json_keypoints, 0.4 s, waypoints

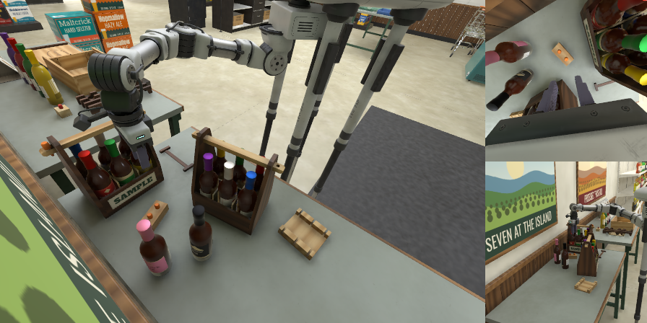R 722 393 258, 0 0 -100, 47 -88 0, 34. Base. Camera 597 848 667, -23 -68 -69, -97 24 9
{"arm": {"points": [721.5, 392.9, 377.9, 709.1, 417.4, 258.0, 734.6, 369.3, 257.9]}, "base": [0.0, 0.0, 0.000]}

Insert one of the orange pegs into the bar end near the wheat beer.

{"arm": {"points": [721.4, 393.4, 223.3, 708.9, 417.9, 103.4, 734.4, 369.8, 103.3]}}
